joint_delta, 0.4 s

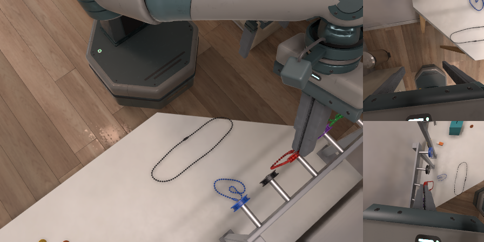R joints 109 10 -82 42 -108 98 -59, 853 -179 384, 37 -21 -91, -93 -1 -38, 3. L joints 96 20 -88 96 -84 94 -104, 601 42 169, 0 0 -100, 0 -100 0, 128. Torso joints 645. Camera 834 -409 889, -25 19 -95, 63 78 -1

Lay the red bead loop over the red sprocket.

R500514500509501499495503
